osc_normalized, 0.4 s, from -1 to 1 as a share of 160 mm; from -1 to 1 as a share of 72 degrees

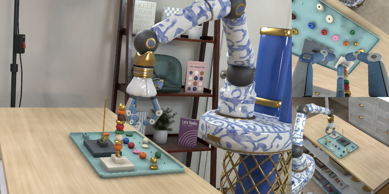R 568 7 112, -1 -1 -100, 33 94 -1, 28, tips 0 -22 133, 19 11 133, -19 11 133. Camera 1315 866 406, -66 -73 -18, -75 65 9

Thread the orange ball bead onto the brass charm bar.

[-0.061, 0.110, -0.346, 0.000, -0.006, 0.050, 0.61, 0.000, 0.000, 0.000, 0.000, 0.000, 0.000, 0.000, 0.000, 0.000]
